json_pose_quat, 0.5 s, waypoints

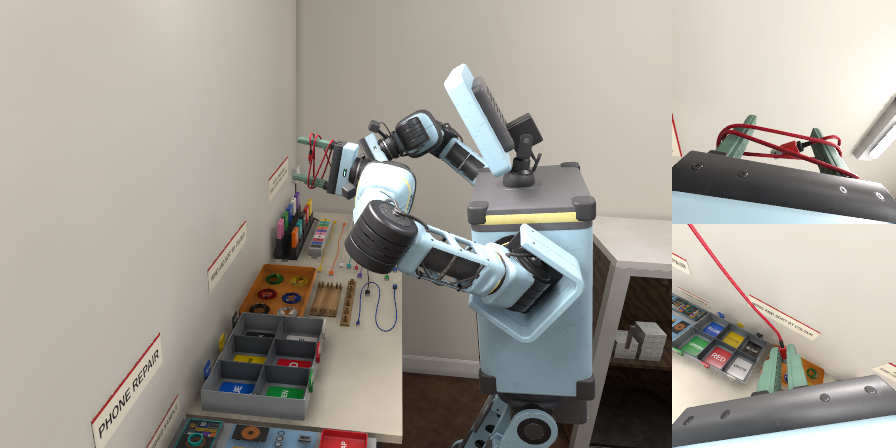R 466 -83 478, 80 27 -53, 55 -66 50, 9. L 499 157 570, 99 6 14, -14 0 99, 74. Base. Camera 83 1283 872, 26 -90 -35, -96 -29 3
{"right": {"position": [0.466, -0.083, 0.478], "rotation": [0.075, 0.777, 0.403, 0.478], "gripper": 0.009}, "left": {"position": [0.499, 0.157, 0.570], "rotation": [0.520, 0.445, 0.482, 0.547], "gripper": 0.074}, "base": [0.000, 0.000, 0.000]}

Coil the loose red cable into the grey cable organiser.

{"right": {"position": [0.468, -0.033, 0.449], "rotation": [-0.016, 0.767, 0.410, 0.493], "gripper": 0.000}, "left": {"position": [0.499, 0.157, 0.568], "rotation": [0.659, 0.286, 0.600, 0.351], "gripper": 0.080}}
